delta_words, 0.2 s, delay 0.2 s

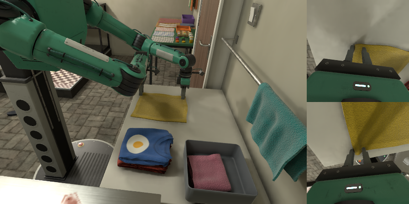R -59 557 949, -2 100 -9, -10 -9 -99, 26. L 188 556 917, -1 100 -9, -10 -9 -99, 26. Base. Camera 571, 1 55 84, 100 -3 0

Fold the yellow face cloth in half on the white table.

R left 1 down 3 near 7 tipaway 0 close 10 L down 2 near 6 tipaway 0 close 10 B500500500
